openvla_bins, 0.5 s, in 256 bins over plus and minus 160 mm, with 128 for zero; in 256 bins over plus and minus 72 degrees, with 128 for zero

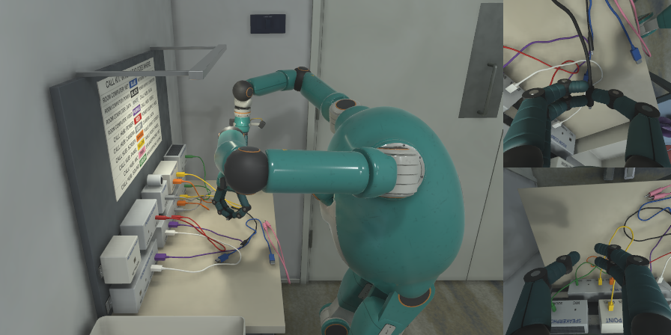R -36 -50 1423, -3 92 38, 0 38 -92, 21, tips 0 -19 145, 12 19 147, -12 19 147. L -60 143 1118, -2 94 34, 82 21 -53, 4, tips 0 14 129, 12 -6 131, -12 -6 131. Base. Camera 682, -1 -93 -38

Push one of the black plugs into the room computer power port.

128 128 128 128 128 128 41 128 128 128 128 128 128 128 128 128 100 163 73 126 167 146 0 128 128 128 128 128 128 128 128 128 128 128 128
